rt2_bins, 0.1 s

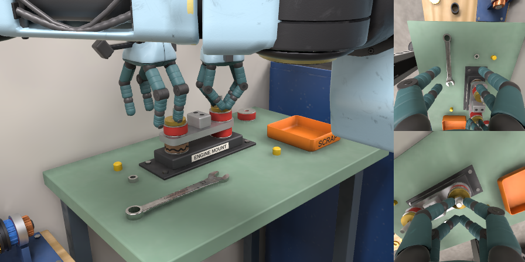R 477 -54 111, 0 0 -100, -45 -89 0, 12, tips 19 -15 131, 19 14 131, -19 6 130, -19 -6 130. L 423 150 148, 1 0 -100, 100 0 1, 66, tips 19 41 131, 19 -41 131, -19 -41 131, -19 41 131. Base. Camera -119 495 346, 73 -59 -35, -64 -77 -4

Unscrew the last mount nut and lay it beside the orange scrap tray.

0 128 125 128 128 128 174 255 128 128 128 128 128 128 128 128 128 128 128 128 128 128 128 128 128 128 105 128 128 128 128 128 128 128 128 128 128 128 128 128 128 128
